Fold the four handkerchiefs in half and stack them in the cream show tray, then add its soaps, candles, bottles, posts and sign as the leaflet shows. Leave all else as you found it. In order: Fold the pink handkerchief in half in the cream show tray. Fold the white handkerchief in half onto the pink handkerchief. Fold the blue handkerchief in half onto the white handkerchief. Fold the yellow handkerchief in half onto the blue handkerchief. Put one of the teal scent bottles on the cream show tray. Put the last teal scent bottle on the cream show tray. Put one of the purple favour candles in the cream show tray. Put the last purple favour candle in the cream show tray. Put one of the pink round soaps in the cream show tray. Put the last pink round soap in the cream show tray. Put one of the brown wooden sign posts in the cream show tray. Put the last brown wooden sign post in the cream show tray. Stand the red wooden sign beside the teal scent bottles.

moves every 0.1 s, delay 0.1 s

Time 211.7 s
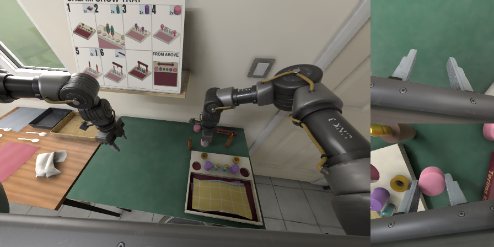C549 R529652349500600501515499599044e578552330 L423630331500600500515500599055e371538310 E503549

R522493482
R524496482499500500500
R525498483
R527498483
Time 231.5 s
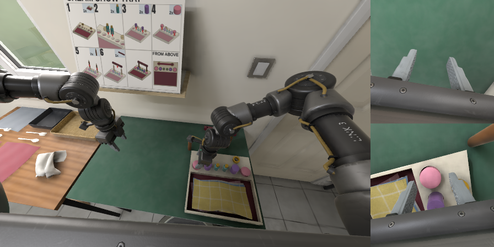C549 R515650322476597504516500599056e586555328 L423630331500600500515500599055e371538310 E503549

R502490519
R503493523e503490499
R503495524
R502497525500499500500
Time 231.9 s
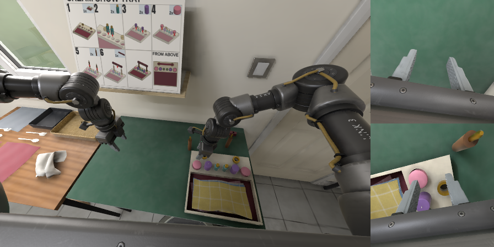C549 R516647331476597504516500599047e587551328 L423630331500600500515500599055e371538310 E503549

R501498525
R500499523
R496501522
R491503520
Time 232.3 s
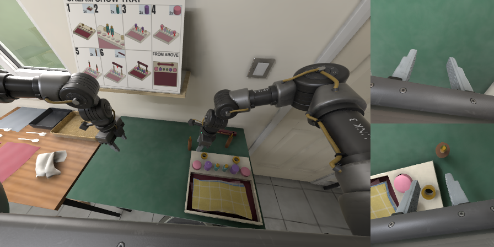C549 R515646340476597503515500599047e587551328 L423630331500600500515500599055e371538310 E503549

R488504515
R487504510
R488506506
R490507503
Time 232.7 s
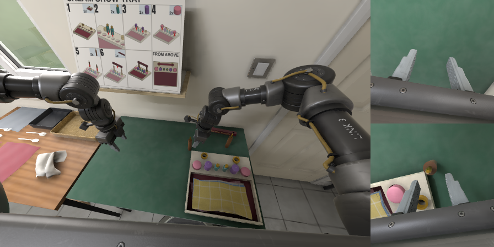C549 R510648347476597503515500599047e580554329 L423630331500600500515500599055e371538310 E503549

R494505501
hold
hold
hold
hold
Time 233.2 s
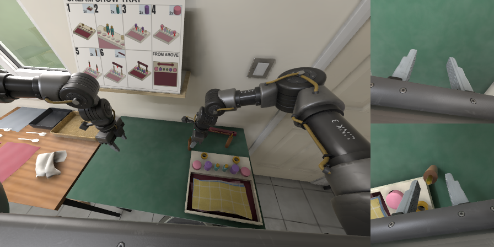C549 R508650347476597504515500599047e578555330 L423630331500600500515500599055e371538310 E503549

R498501500
R496504501
R494506501
R493507501e491503502
R493506501500500501500e493502502
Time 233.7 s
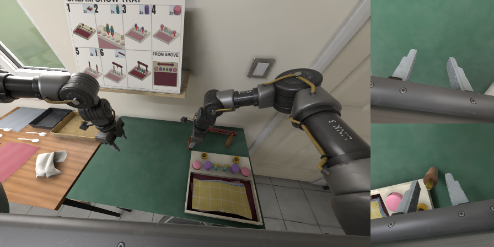C549 R507651347476597504515500599047e577556330 L423630331500600500515500599055e371538310 E503549

R494504501
R497502501
hold
hold
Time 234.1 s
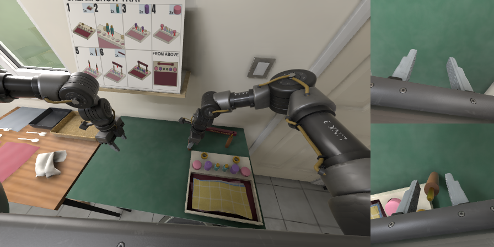C549 R504653348475597504515500599047e574556330 L423630331500600500515500599055e371538310 E503549

R500500500500500500460
R500500500500500500460
R500500499500500500460
hold
R500500500500500500468
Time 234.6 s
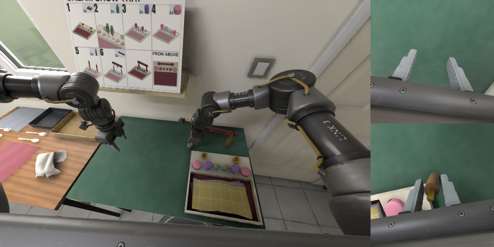C549 R504653348475597504515500599022e574557330 L423630331500600500515500599055e371538310 E503549

hold
hold
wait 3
R500496500
R500492500
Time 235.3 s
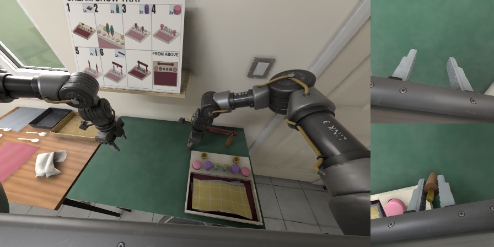C549 R504652348475597504515500599021e574556330 L423630331500600500515500599055e371538310 E503549

R501488500
R501485499
R502484499
R502483499
